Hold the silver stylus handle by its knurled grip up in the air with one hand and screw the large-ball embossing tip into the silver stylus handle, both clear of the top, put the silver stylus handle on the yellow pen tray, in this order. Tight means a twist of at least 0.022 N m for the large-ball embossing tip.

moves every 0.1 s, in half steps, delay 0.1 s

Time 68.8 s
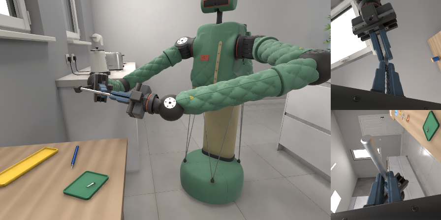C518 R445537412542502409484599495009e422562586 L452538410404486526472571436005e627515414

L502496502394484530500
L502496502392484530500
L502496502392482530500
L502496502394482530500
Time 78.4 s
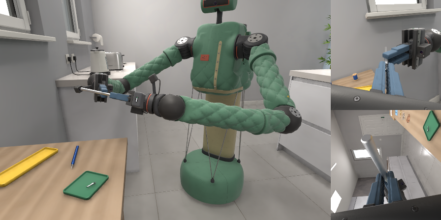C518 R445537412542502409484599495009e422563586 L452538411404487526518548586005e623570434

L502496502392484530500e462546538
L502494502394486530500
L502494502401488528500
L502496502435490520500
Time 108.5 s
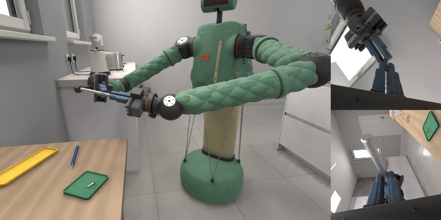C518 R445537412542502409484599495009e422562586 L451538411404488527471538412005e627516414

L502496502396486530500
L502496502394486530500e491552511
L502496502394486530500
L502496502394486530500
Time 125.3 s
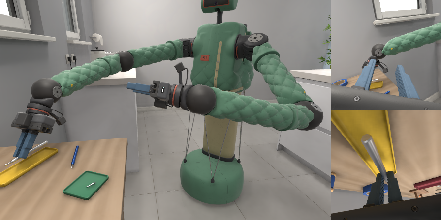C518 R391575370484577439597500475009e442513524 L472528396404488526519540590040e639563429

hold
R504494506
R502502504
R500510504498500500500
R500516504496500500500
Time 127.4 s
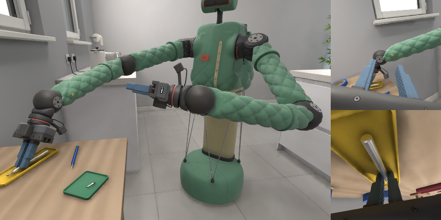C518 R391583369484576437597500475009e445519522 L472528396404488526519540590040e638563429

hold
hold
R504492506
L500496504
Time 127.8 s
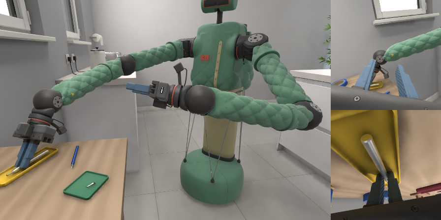C518 R390583369484576437597500475009e444519522 L472528396404488526519540590040e638563429

hold
R504492508500500500510
R504490508500500500506
hold
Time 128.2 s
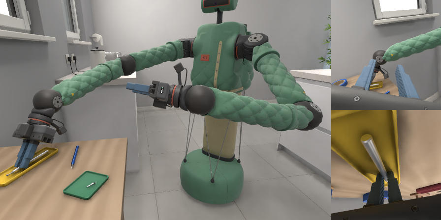C518 R391583369484576437597500475009e445519522 L472528396404488526519540590040e639563429

hold
hold
hold
R503490510
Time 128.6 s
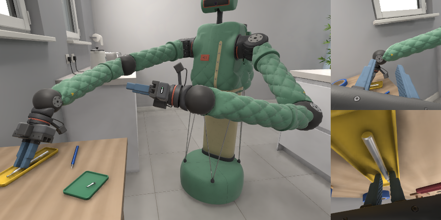C518 R391583369484576437597499475015e445519522 L472528396404488526519540590040e639563429

R505482514
R505470522
R510452532
R514436541
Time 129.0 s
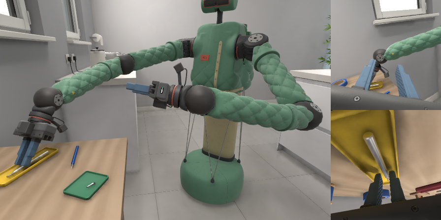C518 R391581371484576437597500475015e441517525 L472528396404488526519540590040e639563429

R519422553
R522416563500500500500
R526416567
R526420565500500500535
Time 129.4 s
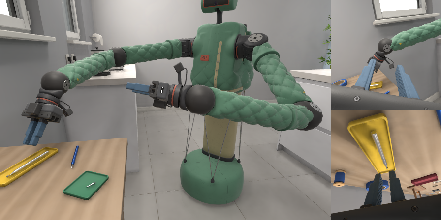C518 R394567380483576437597500475015e427507540 L472528396404488526519540589040e639563429

R523436555
R516456539
R509476522
R504490508
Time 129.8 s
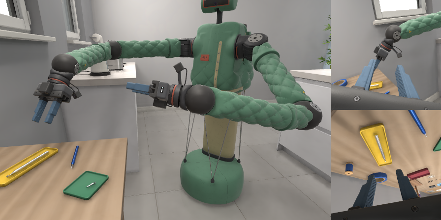C518 R399554391483576437597500474050e419499553 L472528396404488526519540589040e639563429

hold
hold
hold
hold
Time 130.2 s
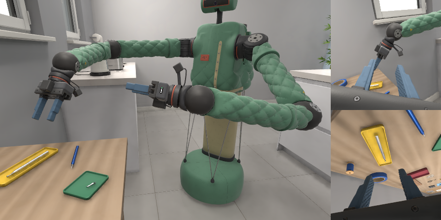C518 R399553392483576437597500474050e418498554 L471528396404488526519540589040e638563429

R500496504
hold
hold
R502496502
hold
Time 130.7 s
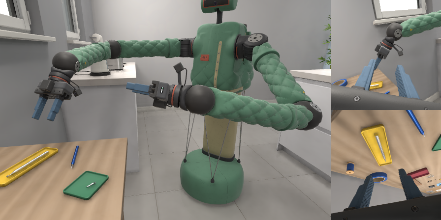C518 R399553392483576437597500475050e418498554 L472528396404488526519540590040e639563429

hold
hold
hold
hold
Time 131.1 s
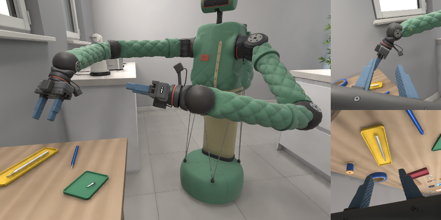C518 R399553392483576437597500475050e418498554 L472528396404488526519540590040e639563429

hold
hold
hold
hold
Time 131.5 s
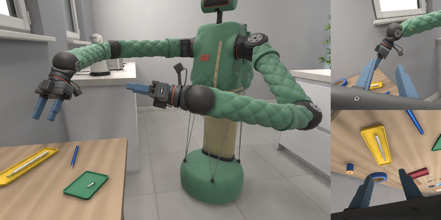C518 R399553392483576437597500475050e418498554 L472528396404488526519540590040e639563429

done
